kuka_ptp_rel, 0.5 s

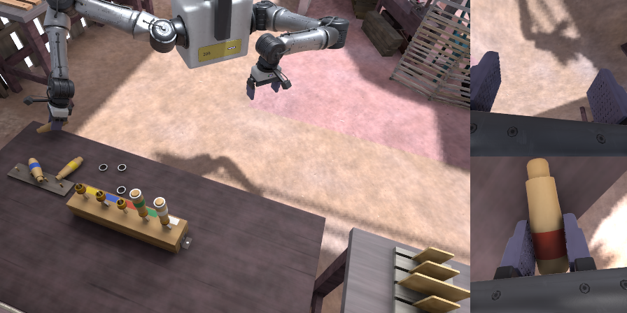R joints 58 130 -104 113 54 -40 -85, 72 -742 53, 5 -48 -88, -100 -9 -1, 32. L joints 104 18 -85 103 105 -96 86, 448 3 277, 0 0 -100, 0 -100 0, 94. Torso joints 261. Base. Camera 1151 -518 983, -53 32 -79, 45 89 6

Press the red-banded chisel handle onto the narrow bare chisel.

R: PTP_REL {A1 -0.70, A2 -6.18, A3 16.83, A4 -3.26, A5 30.31, A6 -11.32, A7 -3.85}
R: GRIP(0.0)
L: PTP_REL {A1 0.10, A2 -0.02, A3 0.08, A4 -0.07, A5 0.12, A6 -0.09, A7 -0.01}
SET_torso({t1 -1.3})
